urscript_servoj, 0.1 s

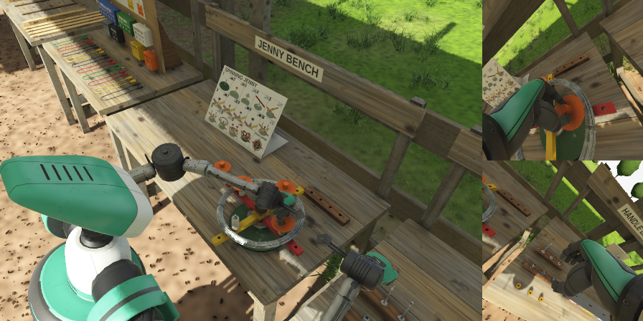R joints 112 76 -72 88 87 -81 6, 552 -443 284, 1 0 -100, 100 10 1, 50, tips 15 14 124, 21 79 126, 3 79 126, -13 80 122, -28 82 109. L joints 110 -5 -93 63 64 -87 84, 605 -109 154, -1 0 -100, -96 -28 1, 10, tips 15 -28 124, 16 -60 125, 7 -45 63, -10 -43 56, -22 -42 51. Torso joints 186. Base. Camera 52 -614 1081, 44 60 -67, 81 -59 0
servoj([1.9477, 1.3327, -1.2570, 1.5289, 1.5231, -1.4100, 0.0975]) # right
rq_move(122) # right
set_thumb([0.015, 0.014, 0.124]) # right
set_index([0.021, 0.079, 0.126]) # right
set_middle([0.003, 0.079, 0.126]) # right
set_ring([-0.013, 0.080, 0.122]) # right
set_little([-0.028, 0.082, 0.109]) # right
servoj([1.9263, -0.0826, -1.6255, 1.1022, 1.1084, -1.5209, 1.4720]) # left
rq_move(229) # left
set_thumb([0.015, -0.028, 0.124]) # left
set_index([0.016, -0.060, 0.125]) # left
set_middle([0.007, -0.045, 0.063]) # left
set_ring([-0.010, -0.043, 0.056]) # left
set_little([-0.022, -0.042, 0.051]) # left
set_torso([0.186])
set_base([0.000, 0.000, 0.0000])

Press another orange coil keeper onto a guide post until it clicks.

servoj([1.9469, 1.3271, -1.2580, 1.5207, 1.5223, -1.4094, 0.0947]) # right
set_middle([0.004, 0.079, 0.126]) # right
servoj([1.9021, -0.0874, -1.6350, 1.0906, 1.1017, -1.5063, 1.4719]) # left
rq_move(255) # left
set_thumb([0.017, -0.048, 0.117]) # left
set_index([0.019, -0.040, 0.118]) # left
set_ring([-0.010, -0.043, 0.055]) # left
set_little([-0.021, -0.041, 0.051]) # left
set_base([0.000, 0.000, -0.0001])
